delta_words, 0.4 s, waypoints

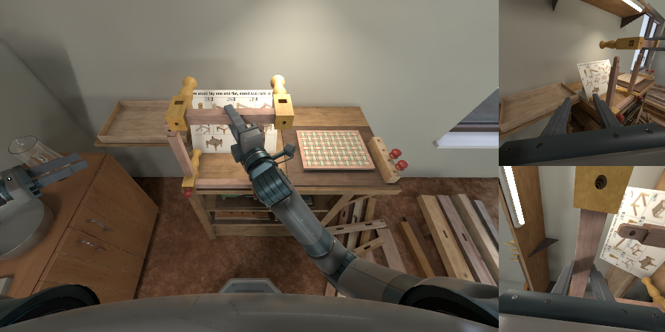R -56 385 456, -41 0 91, 2 100 0, 36. L -556 520 391, 61 24 75, 79 -16 -59, 54. Base. Head 0 54. Camera 793, 0 81 58, 100 0 0

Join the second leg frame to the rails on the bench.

R left 60 down 14 near 2 ccw 1 tipleft 1 close 34 L right 0 B500500500
